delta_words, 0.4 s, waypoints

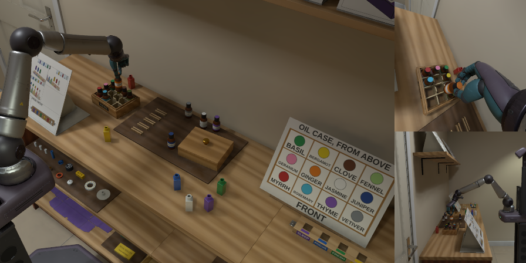R -338 1019 1505, 0 100 0, -5 0 100, 14, tips 16 31 124, 24 61 125, 6 59 125, -10 43 56, -22 42 51. Base. Camera 1207, 1 67 74, 100 -2 0

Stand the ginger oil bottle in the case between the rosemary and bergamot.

R left 47 down 11 away 36 tipaway 0 close 13t501514496i499493498m500492497r500500500l500500500 B500500500
